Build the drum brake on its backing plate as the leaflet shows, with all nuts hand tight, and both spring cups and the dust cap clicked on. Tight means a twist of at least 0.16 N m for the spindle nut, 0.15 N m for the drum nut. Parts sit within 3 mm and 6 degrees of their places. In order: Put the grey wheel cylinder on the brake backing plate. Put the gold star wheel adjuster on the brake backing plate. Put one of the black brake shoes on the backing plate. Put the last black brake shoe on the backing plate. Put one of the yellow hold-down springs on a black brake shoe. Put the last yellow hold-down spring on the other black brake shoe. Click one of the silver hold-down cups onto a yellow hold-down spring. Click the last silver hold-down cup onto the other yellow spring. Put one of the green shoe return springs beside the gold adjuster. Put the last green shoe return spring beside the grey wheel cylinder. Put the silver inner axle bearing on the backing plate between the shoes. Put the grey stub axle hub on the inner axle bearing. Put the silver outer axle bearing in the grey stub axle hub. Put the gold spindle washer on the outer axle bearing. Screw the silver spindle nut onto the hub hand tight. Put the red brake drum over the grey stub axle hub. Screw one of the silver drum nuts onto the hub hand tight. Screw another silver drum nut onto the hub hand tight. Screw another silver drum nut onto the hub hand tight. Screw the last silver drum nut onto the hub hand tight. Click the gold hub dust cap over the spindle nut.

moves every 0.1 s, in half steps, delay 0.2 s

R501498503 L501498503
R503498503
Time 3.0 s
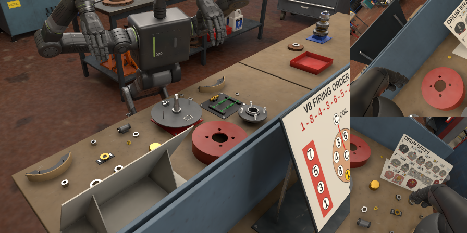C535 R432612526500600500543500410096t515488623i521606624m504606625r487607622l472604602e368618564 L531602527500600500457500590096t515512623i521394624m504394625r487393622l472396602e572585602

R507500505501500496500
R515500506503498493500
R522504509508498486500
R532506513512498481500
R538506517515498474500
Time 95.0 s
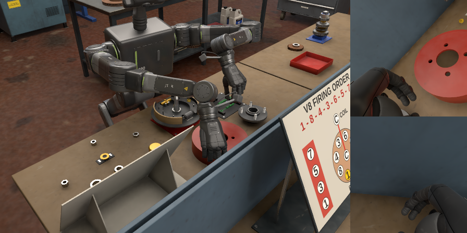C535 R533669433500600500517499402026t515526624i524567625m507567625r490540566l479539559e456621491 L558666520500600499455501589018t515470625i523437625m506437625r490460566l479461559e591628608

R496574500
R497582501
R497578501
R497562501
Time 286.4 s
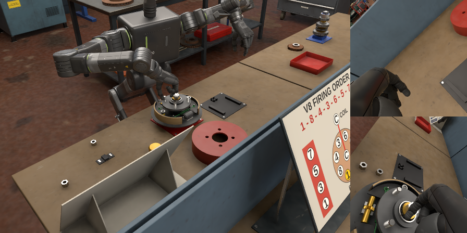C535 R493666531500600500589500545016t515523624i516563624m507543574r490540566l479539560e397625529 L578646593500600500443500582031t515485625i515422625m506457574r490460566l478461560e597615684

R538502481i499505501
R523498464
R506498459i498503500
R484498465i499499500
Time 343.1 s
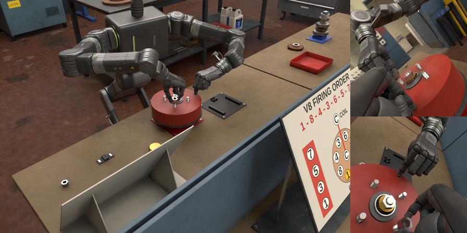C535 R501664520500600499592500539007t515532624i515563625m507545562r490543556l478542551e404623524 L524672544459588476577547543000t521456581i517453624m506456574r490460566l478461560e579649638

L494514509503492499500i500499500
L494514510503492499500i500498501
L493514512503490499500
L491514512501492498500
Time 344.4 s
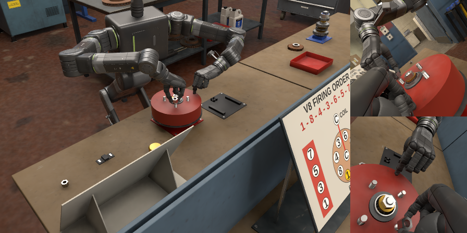C535 R501664520500600499592500539007t515532624i515563625m507545562r490543556l478542551e404623524 L523672546461588472573548550000t521456581i517451625m506456574r490460566l478461560e581649643

Li500500501
Li500503499
L496514500
hold
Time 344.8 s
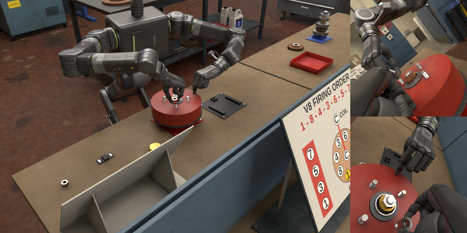C535 R500664520500600499592500539007t515532624i515563625m507545562r490543556l478542551e404623524 L524672546461588473572548550000t521456581i517450625m506456574r490460566l478461560e581649643

Li501504499
R504500500499500502500
R507502499497500501500
R506506500
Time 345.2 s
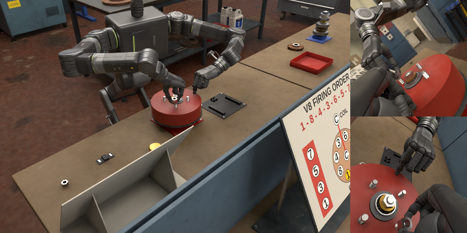C535 R500664520500600499592500539007t515532624i515563625m507545562r490543556l478542551e404623524 L523672546461588473572548550000t521456581i517452625m506456574r490460566l478461560e581649643

R502508501e504496500 Li500502499
R499510502
R498510499 Li500501500
R497512501 Li500502499
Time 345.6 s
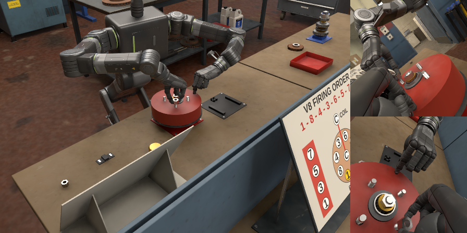C535 R501666520499600498592501539007t515532624i515563625m507545562r490543556l478542551e405623524 L523672546461588473572548550000t521456581i517453624m506456574r490460566l478461560e581649643

R499512502
R499510502 Li500501500
R500508500 Li500502500
R500504500 Li500501500
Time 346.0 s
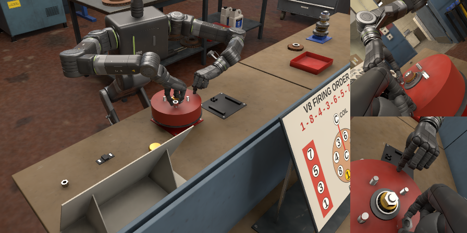C535 R501668520499600498592501539007t515532624i515563625m507545562r490543556l478542551e405623524 L523672546461588473572548550000t521456581i517453624m506456574r490460566l478461560e581649643

hold
hold
hold
hold
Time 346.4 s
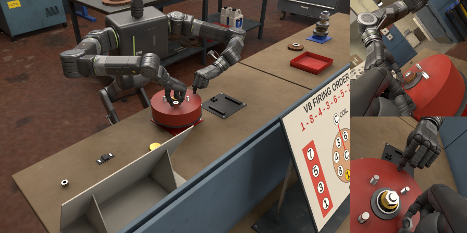C535 R501669520500600498592501539007t515532624i515563625m507545562r490543556l478542551e405624524 L523672546461588473572548550000t521456581i517452625m506456574r490460566l478461560e581649643

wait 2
R497502501500502500500
R497502501500510500500
R499502502500518500500
R499502502500522500500 Li500503499
R500502500500524500500
R498502499499526502500
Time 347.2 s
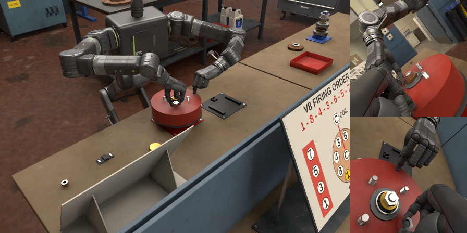C535 R501669520500600498594501533007t515532624i515563625m507545562r490543556l478542551e404623524 L523672546461588473572548550000t521456581i517451625m506456574r490460566l478461560e581649643

R498502499499528502500
R498502499500530500500
R497502501500530500500
R497502501500528500500
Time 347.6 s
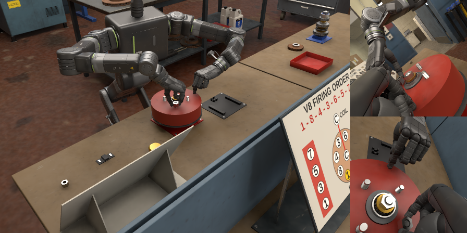C535 R501669520499600498599502516007t515532624i515563625m507545562r490543556l478542551e402621525 L523672546461588473572548550000t521456581i517452625m506456574r490460566l478461560e581649643

R498502499500526500500 Li500503499
R500502500500524500500
R500502500500522500500
hold
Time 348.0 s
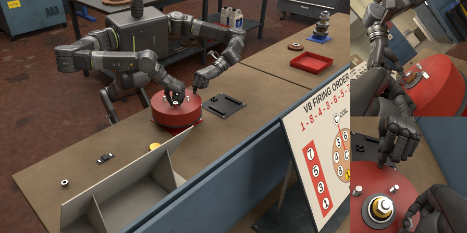C535 R501669520499600499600501497007t515532624i515563625m507545562r490543556l478542551e400619525 L523672546461588472572548550000t521456581i517452625m506456574r490460566l478461560e581649643

Li500504499
hold
hold
R500498500t501508498i501494499
Rt500502500i500498500
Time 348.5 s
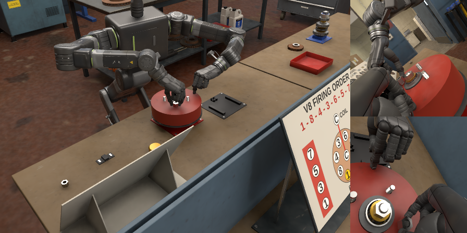C535 R501669520499600499599501488007t515532624i515563625m507545562r490543556l478542551e400618525 L523672546461588472572548550000t521456581i517452625m506456574r490460566l478461560e581649643

Rt500499500i500501500
Rt500499500
Rt500498500i500502500
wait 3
Rt500498500m500499505r500498504l500498504
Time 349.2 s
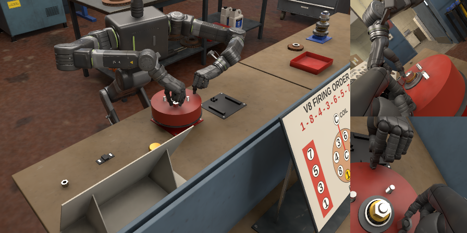C535 R501669520499600499599501488012t515529624i515565625m507545562r490543556l478542551e400617525 L523672546461588473572548550000t521456581i517452625m506456574r490460566l478461560e581649643

R497496501501500498500i500501500m500498507l500499503
R495496502m500499508r500498507l501498506
R488496502i500501500r500500504l501499504
R485498500m500500505r500500504l500500503
R481498488m500500502l500500502
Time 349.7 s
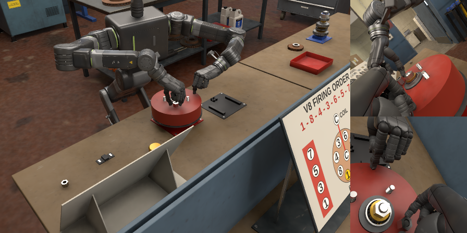C535 R501669520499600499599501488013t515527624i515567625m507543570r490541562l478539556e400618526 L523672546461588473572548550000t521456581i517452625m506456574r490460566l478461560e581649643

R477498478m500500502r500500502
R468500483 Li501505498
R464500499i500495499r500499501
R468500520i500495499r500499501 Li501506498
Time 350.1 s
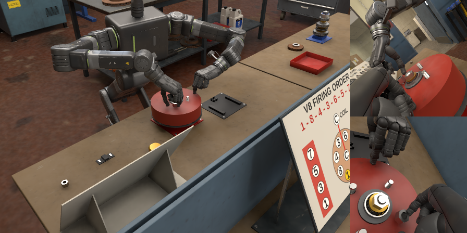C535 R498669517499600499599500488015t515527624i515571626m507543573r490541565l478539559e396618526 L524672546461588472572548550000t521456581i517451625m506456574r490460566l478461560e581649643

R482498534 Li501506498
R502500544502500501500i501495499
R521500545i500499500e516488498 Li500503499
R535502527e530488495
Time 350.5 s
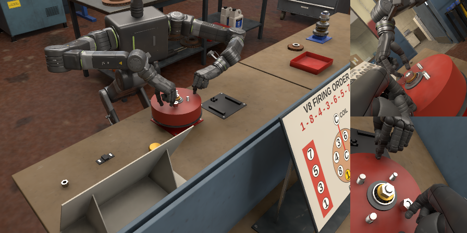C535 R492669520500600499599500487012t515527624i515564624m507543574r490540566l478539559e390619527 L523672546461588473572548550000t521456581i518454624m506456574r490460566l478461560e581649643

R538500502i499504501e535490494 Li500502499
R528500479i500504501
R515498463i499506501 Li500502499
R496500457i499507501
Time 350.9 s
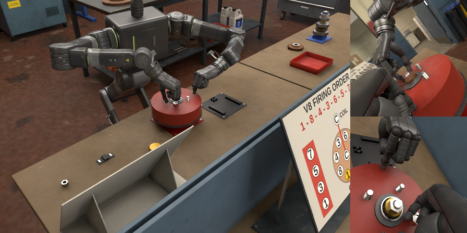C535 R498669524499600500599501488011t515527624i516562624m507543574r490540566l478539559e395617526 L523672546461588473572548550000t521456581i517453624m506456574r490460566l478461560e581649643

R481500456498502499500i498504501 Li500501500
R467502474
R464498499i499495499
R470496522i500497499l501500501 Li500503499
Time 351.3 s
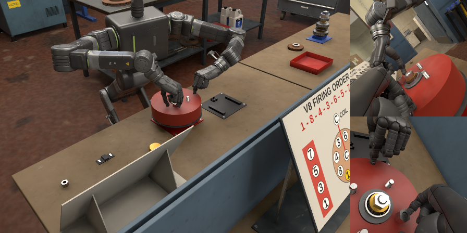C535 R497669517499600500599501487016t515527624i515572626m507543574r490540566l478539559e397619526 L523672546461588473572548550000t521456581i517452624m506456574r490460566l478461560e581649642

R482498534i501495499
R500500543i501494499
R520500547i501496500 Li500501499
R534500529
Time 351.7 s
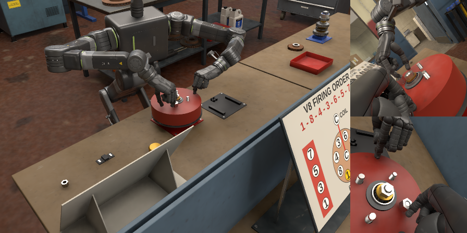C535 R492669520500600499599500486013t514527624i515566625m507543574r490540566l479539560e390619527 L523672545461588473572547550000t521456581i517454624m506456574r490460566l478461560e581649643

R537502504i500503501e539490494
R528502479
R515500463i499505500
R498498456
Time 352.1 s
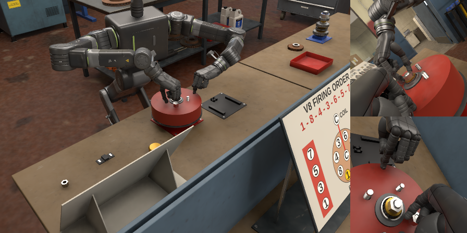C535 R498669524499600500599501487012t515527624i516563625m507543574r490540566l479539560e395618526 L523672546461588473572548550000t521456581i517453624m506456574r490460566l478461560e581649643

R482500458i498502500 Li500501500
R468500477i498497500
R462498498i499496499
R468496520i500497499
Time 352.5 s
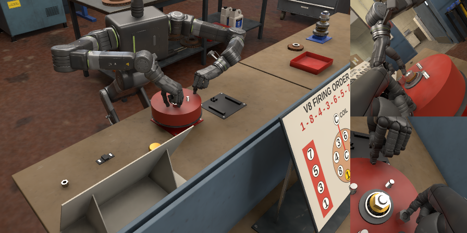C535 R498670517499600500599501487016t515527624i515572626m507543574r490540566l479539560e397619526 L523672546461588473572548550000t521456581i517452624m506456574r490460566l478461560e581649643

R480498533i501495499 Li500501499
R500500543i501494499
R519500549i501495500e516488498
R535500531i500501501e535488494
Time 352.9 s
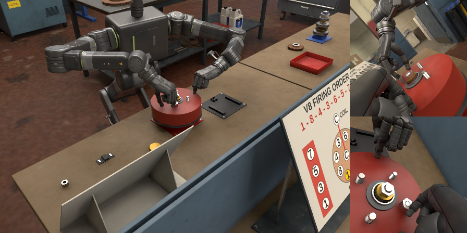C535 R492669519500600499599500486014t515527624i515567625m507543574r490540566l479539560e391620527 L523672545461588473572547550000t521456581i517454624m506456574r490460566l478461560e581649643

R537500504i500503501e537494493
R528500479e528502494 Li500498500
R518500466i499505501e517504496
R514500469i498505501e514502497 Li500498500
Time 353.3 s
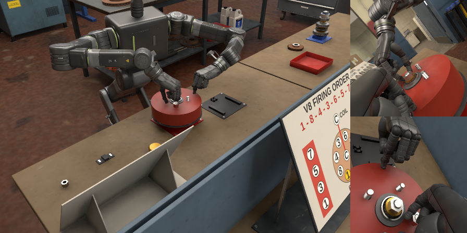C535 R498670524499600500599501487012t515527624i516563625m507543574r490540566l479539560e395618526 L523672546461588473572548550000t521456581i517453624m506456574r490460566l478461560e581649642

R511500478i498503500 Li500498500
R507500494i498500499
Ri500499500 Li499497500
Ri500499500
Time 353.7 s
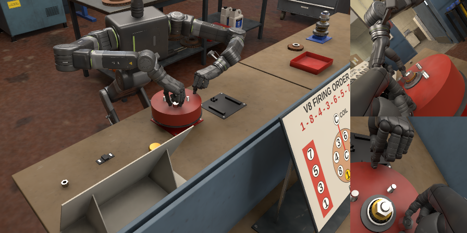C535 R501670520499600500599501487014t515527624i515569626m507543574r490540566l479539560e399618526 L523672546461588473572548550000t521456581i517452624m506456574r490460566l478461560e581649643

Li499496501
Li499496501
Li499495501
R500494500501500498500
R496494500 Li499495501
R488494502 Li499495501
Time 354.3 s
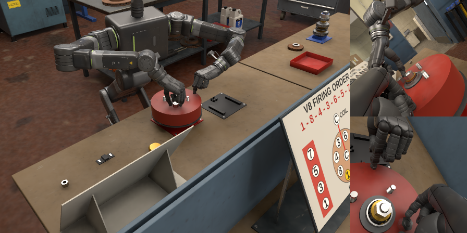C535 R501670520499600500599501487014t515527624i515568625m507543574r490540566l479539560e399618525 L523672546461588473572547550000t521456581i517451625m506456574r490460566l478461560e581649643

R481498494 Li499495501
R480498481 Li499494501
R473500481i501497499
R465500490
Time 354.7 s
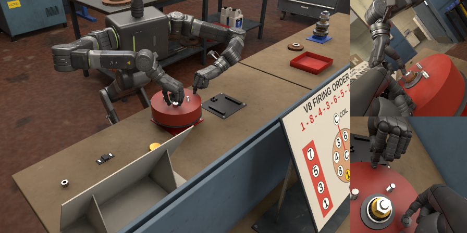C535 R500669520500600500599500487015t515527624i514570626m507543574r490540566l479539560e397618526 L524672546461588473572547550000t521456581i517451625m506456574r490460566l478461560e581649643

R466500510i501496499
R472500527i501494499
R488498540i501493499
R509500549 Li499494501
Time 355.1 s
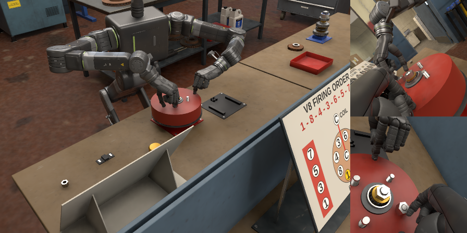C535 R494669518500600500599500487016t515527624i514571625m507543574r490540566l479539560e392620526 L524672546461588472572547550000t521456581i517450625m506456574r490460566l478461560e581649643

R529500540e527484496
R539500516i500502501e539486494 Li499493501
R532498489i499503501 Li499493501
R520500471i499504501
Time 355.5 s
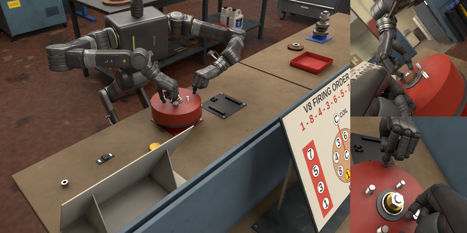C535 R495669525500600500599500487012t515527624i516563624m507543574r490540566l479539560e392618527 L523672546461588473573547550000t521456581i517450625m506456574r490460566l478461560e581649643

R504498463
R488498459i499503500 Li499495501
R483494467
R487488478
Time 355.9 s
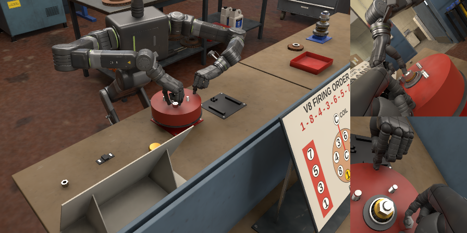C535 R500669521500600500599500488014t515527624i515569626m507543574r490540566l479539560e397618526 L524672546461588473572548550000t521456581i517448626m506456574r490460566l478461560e581649643

R501478496i500499500 Li499495501
R512476509 Li499495501
R516482519
R515494521
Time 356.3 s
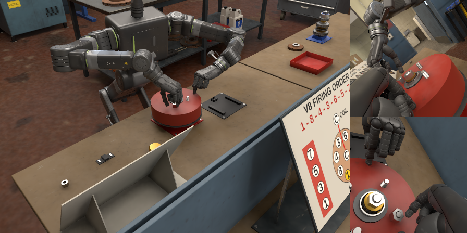C535 R498667516500600500599500487014t515527624i515568625m507543574r490540566l479539560e396619526 L523672546461588473572547550000t521456581i517450625m506456574r490460566l478461560e581649643

R510502517
R505502509
hold
hold
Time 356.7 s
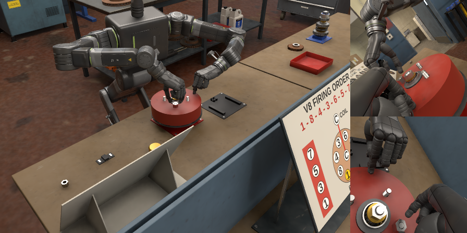C535 R501666520500600500599500487014t515527624i515568625m507543574r490540566l479539560e399617526 L524672546461588473572547550000t521456581i517449625m506456574r490460566l478461560e581649643

R497500501
R497512501
R497524503500498500500
R497520501
R497508501
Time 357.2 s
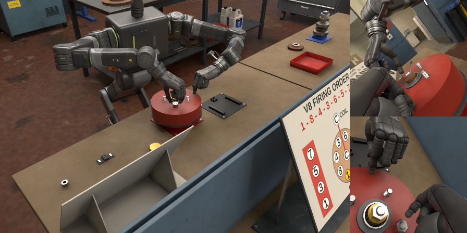C535 R501666520500600500599500487014t515527624i515568625m507543574r490540566l479539560e399618526 L524672546461588473572547550000t521456581i517450625m506456574r490460566l478461560e581649643

R491498501e495494502
R485498500
R481498488
R477500478
